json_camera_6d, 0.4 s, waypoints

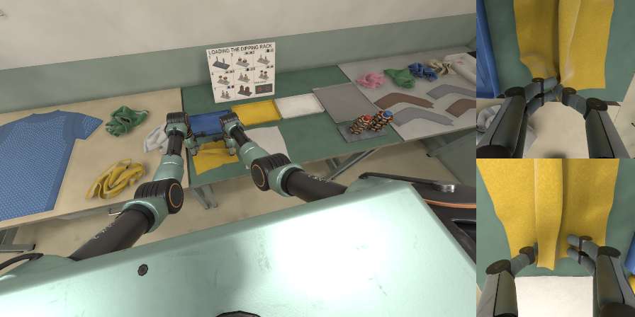R -47 -51 885, -4 45 89, -24 -87 43, 37, tips 0 -29 145, 12 25 147, -12 25 146. L -223 -40 830, 4 45 89, 24 86 -45, 0, tips 0 5 142, 12 -6 144, -12 -6 144. Base. Camera 769, 0 -48 -88
{"right": {"position": [-0.047, -0.051, 0.885], "rotation": [-0.970, 0.196, -0.144, -0.240, -0.870, 0.430], "gripper": 0.037, "thumb": [0.000, -0.029, 0.145], "index": [0.012, 0.025, 0.147], "middle": [-0.012, 0.025, 0.146]}, "left": {"position": [-0.223, -0.040, 0.830], "rotation": [0.970, -0.233, 0.071, 0.239, 0.860, -0.452], "gripper": 0.000, "thumb": [0.000, 0.005, 0.142], "index": [0.012, -0.006, 0.144], "middle": [-0.012, -0.006, 0.144]}, "base": [0.000, 0.000, 0.000]}

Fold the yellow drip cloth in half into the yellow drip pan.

{"right": {"position": [-0.046, -0.046, 0.885], "rotation": [-0.970, 0.197, -0.145, -0.241, -0.869, 0.432], "gripper": 0.050, "thumb": [0.000, -0.038, 0.146], "index": [0.012, 0.027, 0.147], "middle": [-0.012, 0.027, 0.146]}, "left": {"position": [-0.223, -0.040, 0.830], "rotation": [0.970, -0.233, 0.071, 0.239, 0.860, -0.451], "gripper": 0.000, "thumb": [0.000, -0.019, 0.126], "index": [0.012, 0.013, 0.133], "middle": [-0.012, 0.014, 0.134]}, "base": [0.000, 0.000, 0.000]}
